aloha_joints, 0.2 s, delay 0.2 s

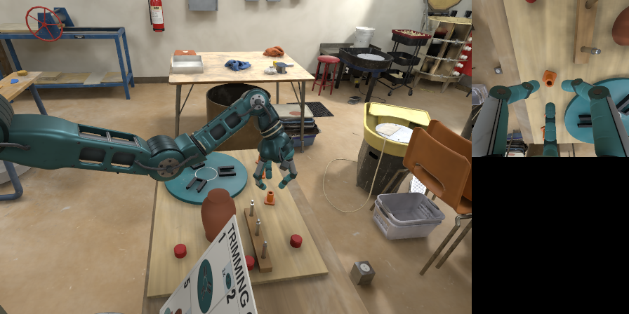R joints 12 57 63 -30 -92 -138, 649 -177 93, 0 0 -100, -46 89 0, 43, tips 0 -30 153, 26 15 152, -26 15 152. Torso joints 625. Base. Camera 147 -601 608, 54 63 -56, 77 -63 3
[0.209, 0.992, 1.107, -0.521, -1.602, -2.415, 0.29, 0.000, -0.030, 0.153, 0.026, 0.015, 0.152, -0.026, 0.015, 0.152, 0.625, 0.000, 0.000, 0.000]

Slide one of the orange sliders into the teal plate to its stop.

[0.209, 1.000, 1.114, -0.521, -1.615, -2.423, 0.30, 0.000, -0.030, 0.153, 0.026, 0.016, 0.152, -0.026, 0.016, 0.152, 0.598, 0.000, 0.000, 0.000]
